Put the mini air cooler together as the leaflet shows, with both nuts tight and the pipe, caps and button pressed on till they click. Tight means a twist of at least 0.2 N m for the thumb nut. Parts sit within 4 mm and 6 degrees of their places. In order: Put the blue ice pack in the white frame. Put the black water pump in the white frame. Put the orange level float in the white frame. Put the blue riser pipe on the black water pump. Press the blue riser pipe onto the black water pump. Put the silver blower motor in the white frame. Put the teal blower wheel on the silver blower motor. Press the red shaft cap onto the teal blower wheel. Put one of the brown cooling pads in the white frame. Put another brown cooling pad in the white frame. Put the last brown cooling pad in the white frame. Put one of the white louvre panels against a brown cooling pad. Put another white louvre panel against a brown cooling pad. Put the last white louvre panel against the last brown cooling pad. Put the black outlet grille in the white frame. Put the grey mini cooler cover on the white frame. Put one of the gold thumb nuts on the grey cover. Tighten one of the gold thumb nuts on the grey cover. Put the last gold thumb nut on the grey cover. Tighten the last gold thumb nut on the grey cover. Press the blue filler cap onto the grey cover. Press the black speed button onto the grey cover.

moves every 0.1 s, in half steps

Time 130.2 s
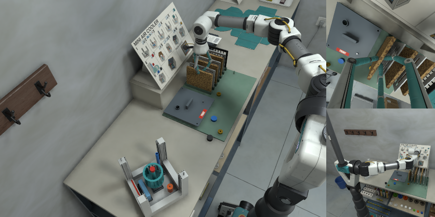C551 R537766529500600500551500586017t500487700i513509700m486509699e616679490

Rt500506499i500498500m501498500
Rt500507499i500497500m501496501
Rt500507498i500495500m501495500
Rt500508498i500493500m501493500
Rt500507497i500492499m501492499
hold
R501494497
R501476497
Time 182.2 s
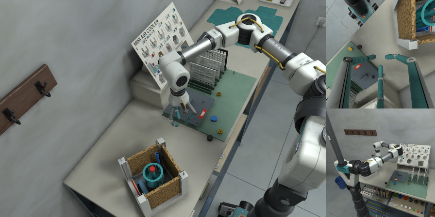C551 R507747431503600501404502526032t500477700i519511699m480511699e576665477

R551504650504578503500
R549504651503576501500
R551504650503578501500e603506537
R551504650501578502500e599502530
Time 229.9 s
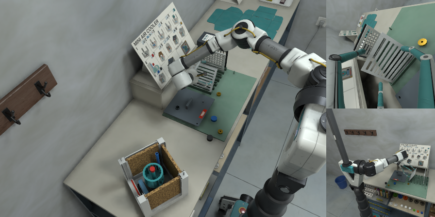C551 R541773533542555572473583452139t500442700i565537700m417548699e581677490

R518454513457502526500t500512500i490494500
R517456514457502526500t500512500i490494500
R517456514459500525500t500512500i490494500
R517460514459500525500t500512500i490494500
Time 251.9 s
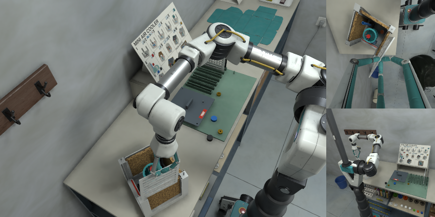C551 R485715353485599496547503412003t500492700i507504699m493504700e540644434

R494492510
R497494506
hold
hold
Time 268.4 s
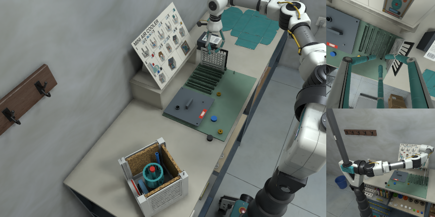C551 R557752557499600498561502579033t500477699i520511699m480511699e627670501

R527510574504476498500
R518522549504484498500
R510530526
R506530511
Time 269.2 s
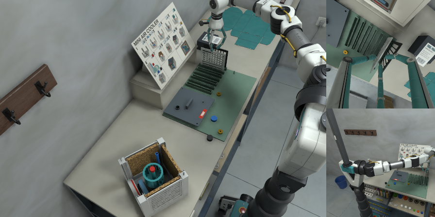C551 R561758569500600500551500586033t500477699i520511699m480511699e620674501

hold
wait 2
R502494492
hold
hold
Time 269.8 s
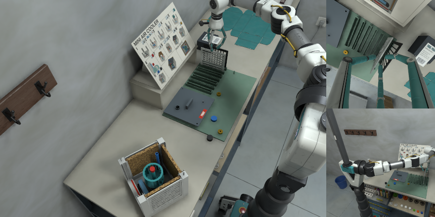C551 R561758569500600500551500586033t500477699i520511699m480511699e621673501

hold
hold
R502506495t500504500i497498500m503498500
R502516495t500505500i496498500m504498500
R502524495t500505500i496498500m504498500
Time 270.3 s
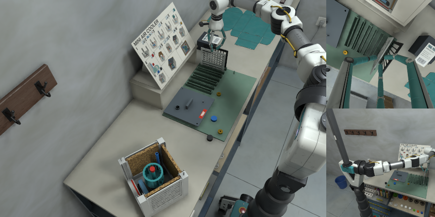C551 R561760569500600500551500586025t500481699i516510699m483510699e621674501

R502526495t500501500i499499500
R502524495t500505499i494496498m507496498
R502518495t500502500i499499500m502499500
Rt500503499i496498499m504498499
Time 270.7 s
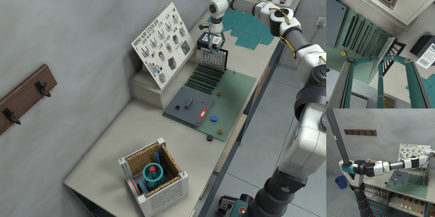C551 R561764569500600500551500586016t500485699i513507699m488507699e620676501

Rt500499501i501501501m498501501
Ri501501501
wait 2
Rt500504501i496498501m504498501
hold
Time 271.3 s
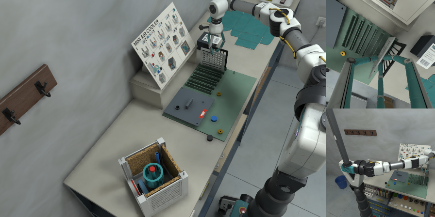C551 R561765569500600500551500586018t500484700i514508699m487508699e620676501

Rt500505500i495497500m505497500
Rt500506499
hold
Rt500506498m502499499
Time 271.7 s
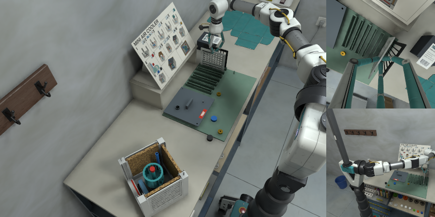C551 R561765569500600500551500586007t500491700i509506700m492506700e620676501

Rt500507498i498498499m502498499
Rt500509497i497496498m503496498
Ri496494498m504495498
Ri496493497m504493497
Rt500508497i495491497m504492497
Ri496491497m504491498
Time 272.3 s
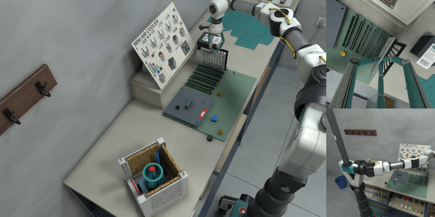C551 R561765569500600500551500586004t500493700i508505699m492505699e620676501

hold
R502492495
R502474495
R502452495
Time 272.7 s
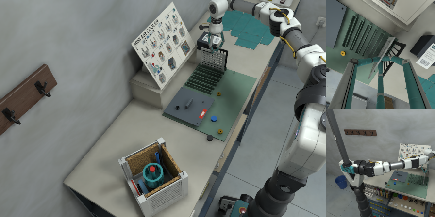C551 R561764569500600500551500586004t500492700i508504699m492504700e620676501

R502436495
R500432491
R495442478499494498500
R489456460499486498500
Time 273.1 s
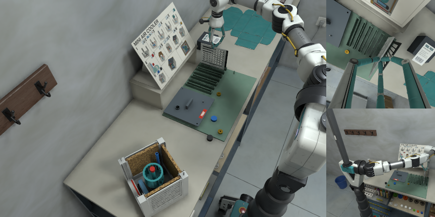C551 R561754568500600500550500586002t500491700i506503698m494503699e622672501

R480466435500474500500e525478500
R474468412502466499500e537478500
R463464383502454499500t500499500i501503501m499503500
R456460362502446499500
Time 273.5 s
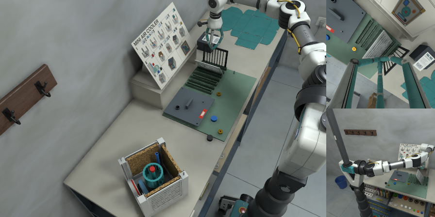C551 R557749558500600501537499593000t500494699i506501698m494501699e629667501

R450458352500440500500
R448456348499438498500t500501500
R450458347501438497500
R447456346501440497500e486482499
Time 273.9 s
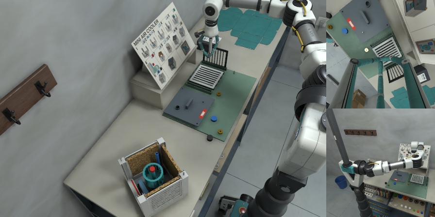C551 R547741530500600503498497600002t500494699i507504699m493504699e632665501

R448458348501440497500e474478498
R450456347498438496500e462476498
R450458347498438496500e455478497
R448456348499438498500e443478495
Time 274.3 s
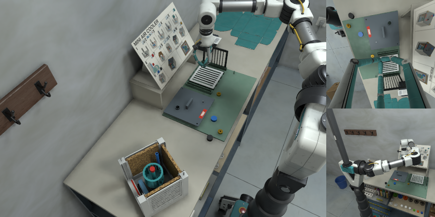C551 R538735505501600504462497592002t500494699i507504699m493504699e626661501

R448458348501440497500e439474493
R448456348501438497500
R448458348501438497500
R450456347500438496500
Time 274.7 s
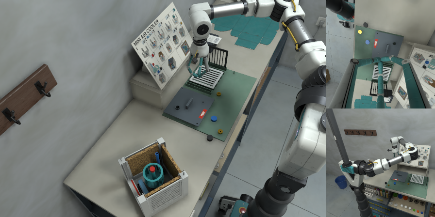C551 R529728479501600505431497572002t500494699i507504699m493504699e613655499

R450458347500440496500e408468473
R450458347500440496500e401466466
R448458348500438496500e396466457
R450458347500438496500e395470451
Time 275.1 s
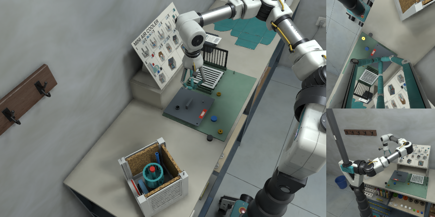C551 R521721457502600506412499547002t500494699i507504699m493504699e595649493

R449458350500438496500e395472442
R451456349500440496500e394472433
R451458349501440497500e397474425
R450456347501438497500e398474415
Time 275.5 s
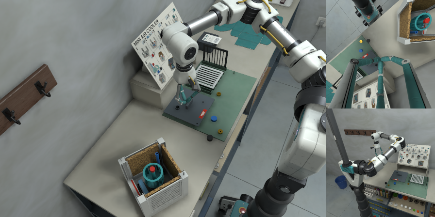C551 R511714428502600507400502507002t500494699i507504699m493504699e576644481

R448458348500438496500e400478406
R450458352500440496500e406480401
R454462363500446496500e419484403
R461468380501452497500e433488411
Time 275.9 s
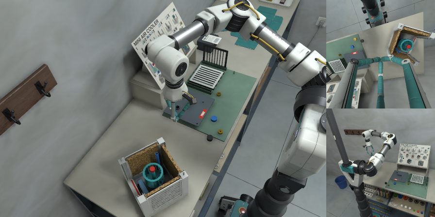C551 R503707406503600508403504476002t500494699i507504699m493504699e558639463

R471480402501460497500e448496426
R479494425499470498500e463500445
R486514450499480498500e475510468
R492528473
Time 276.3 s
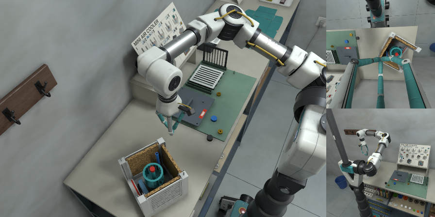C551 R497705389503600509412507453002t500494699i507504699m493504699e550639452

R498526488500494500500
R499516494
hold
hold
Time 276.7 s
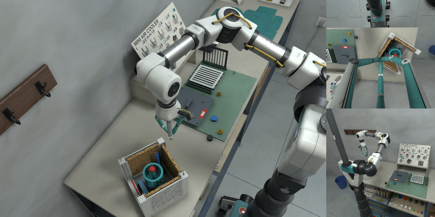C551 R496709387503600509413507451002t500494699i507504699m493504699e549641451

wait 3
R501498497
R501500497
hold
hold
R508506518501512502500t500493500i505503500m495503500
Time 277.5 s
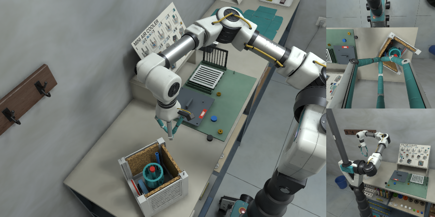C551 R496709387502600509413507451002t500494699i507504699m493504699e549641451

R515516544499524503500t500487500i510505500m490505500
R526530580498540505500t500483500i513508500m487507500
R533540605498552505500t500483500i514508500m486508500
R539546625498564505500t500484500i515509500m485509500
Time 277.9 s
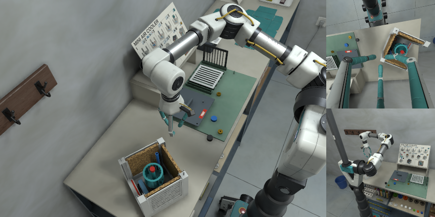C551 R500714399502600508405504469037t500474699i521512699m479512699e555643462

R544550633498570505500t500484500i515509500m485509500e586524601
R544552638498572505500t500484500i515509500m485509500e594526599
R547552639498572505500t500484500i515508500m485509500e599528592
R545552640499572503500t500484500i515508500m485508500e602532585
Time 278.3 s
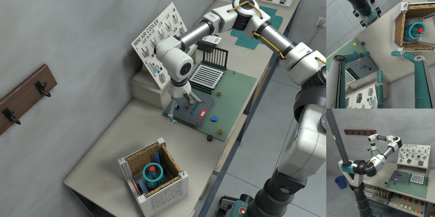C551 R507723423501600506401500510082t500452699i541524699m459524699e571647479

R545554640499572503500t500484500i515508500m485508500e604534577
R545554640499572503500t500485500i514508500m487508500
R544552638500574504500t500490500
R544552638499574503500
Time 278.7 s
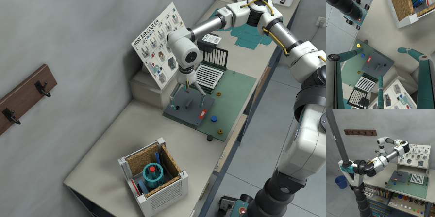C551 R515732447501600504414499552121t500433700i559533699m442534699e589653491

R545552640499572503500i501501500
R543552641497572504500m499500500e598536537
R543552641499572503500e594532530
R545554640499572503500e586530523
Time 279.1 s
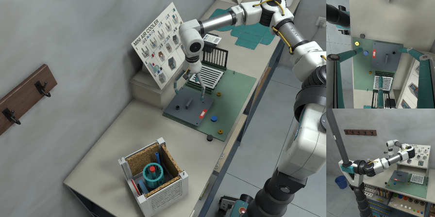C551 R522742472501600502444499583124t500432700i559534699m441534699e606659498

R545552640499572503500e579532518
R543552641499572503500e570532514
R545552640499574503500e563532511
R545554640498574501500e545530507
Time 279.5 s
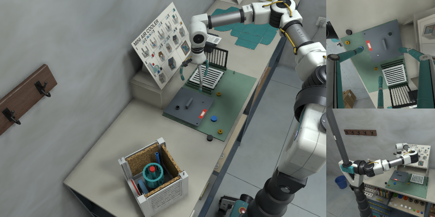C551 R530751496500600500485500599124t500432700i559534699m441534699e618665501

R545552640498572501500
R544552633498568501500
R540554626501564502500
R535568609501558502500
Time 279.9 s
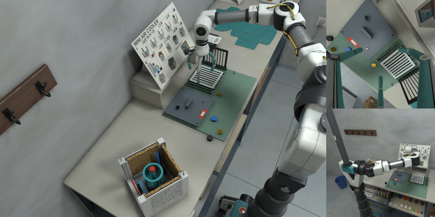C551 R536760518500600499522501598124t500432700i559534699m441534699e623670501

R531582593500550500500
R522598565500536500500
R514602542500524500500
R507588521503512501500
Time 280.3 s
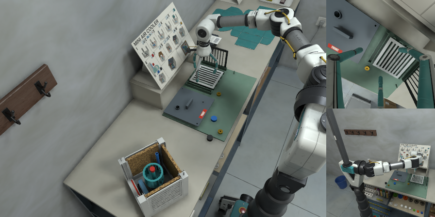C551 R542777534500600497549502587124t500432700i559534699m441534699e620677501

R504566507
R502536499
hold
hold
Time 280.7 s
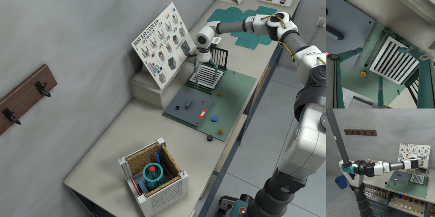C551 R542786535500600498551502586124t500432700i559534699m441534699e618681501

hold
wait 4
R501494497
hold
hold
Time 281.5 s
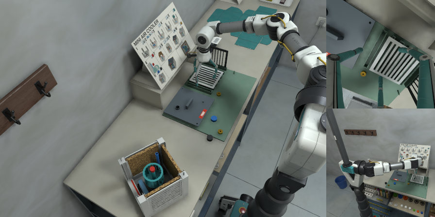C551 R542786535499600499551502586124t500432700i559534699m441534699e619681501

hold
Rt500511500i506503500m494504500
Rt500514501i507504500m493504500
Rt500514501i506504500m494504500
Rt500514500i505503500m495503500
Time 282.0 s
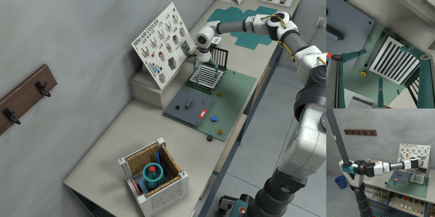C551 R542786535499600499551502586125t500444700i565538700m435538699e619681501

Rt500514499i505503500m495503500
Rt500513499i505503500m495503500
Rt500510500i505503500m495503500
Rt500509500i505503500m495503500
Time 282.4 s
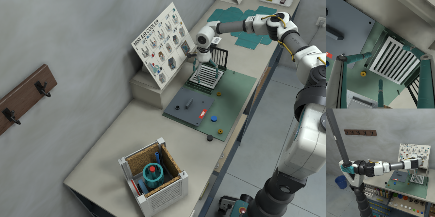C551 R542786535499600499551502586123t500463700i573542700m428542700e619681501

Rt500508500i505503500m495503500
Ri505503499m495503499
Ri505503499m495503499
Ri505503499m495503499
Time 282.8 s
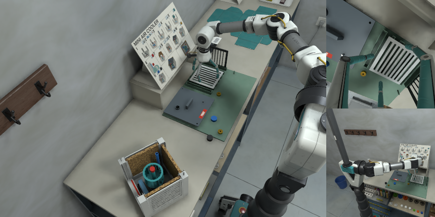C551 R542786535499600499551502586129t500471700i579546699m421546699e619681501

Ri504502499m496502499
R503500496i504502499m496502499
R503512496i504502499m496502499e490504499
R504526498
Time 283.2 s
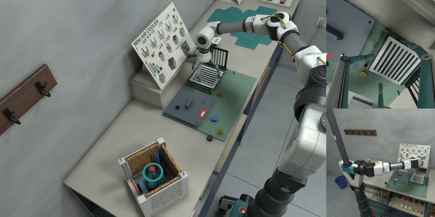C551 R542787535500600498551502586138t500471700i585549698m415549698e618681501

R502536499i503502499m497502499
R503538501i503502499m497502499
R504530500i503502499m497502499
R504520500i503502500m497502500
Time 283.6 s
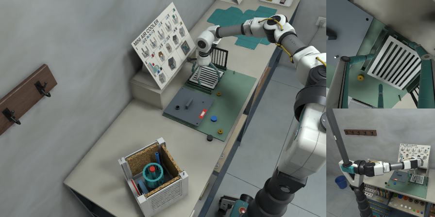C551 R542794536499600498551502586144t500471700i589552697m411551697e616683500

Ri503501500m497501500
hold
R501498497
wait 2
R502502499
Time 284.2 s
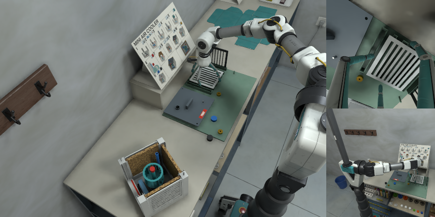C551 R542795536499600499551502586147t500471700i592552697m409552697e616684500

R503506501
R506506503
R506502506
R507500505
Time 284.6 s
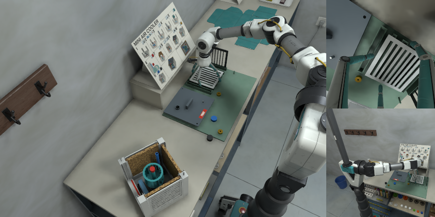C551 R543796537499600498551502586148t500469700i592552697m409552697e616685500

R506502503
R504504503t500505499
R503506501t500508499
Rt500511498
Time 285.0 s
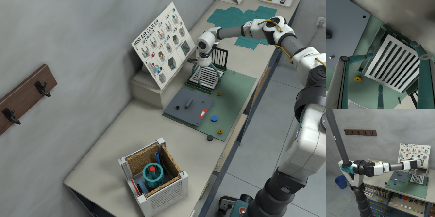C551 R543796537499600498551502586148t500469700i592552697m409552697e616685500

Rt500512498
Rt500512498
R506504503
Rt500511498
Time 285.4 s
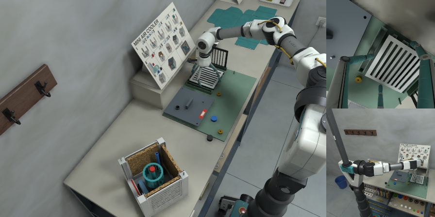C551 R543796537499600498551503586147t500471699i592552697m409552697e615686500

R507504505
Rt500510498
Rt500506499i494497502m507496503
Rt500509499m506497502
Rt500508500i495497502m505498502
Rt500508500i495497501m504498501
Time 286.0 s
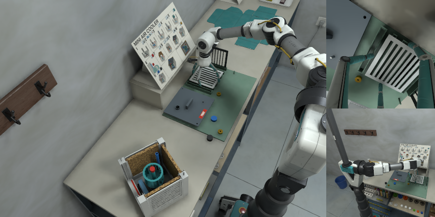C551 R543796537499600498551503586140t500470700i587550698m414549699e616686500

Rt500509500i495497502m504498501
Rt500511499i494498502
Rt500513497i491498502m506499501
Rt500513497i490499503m507499502
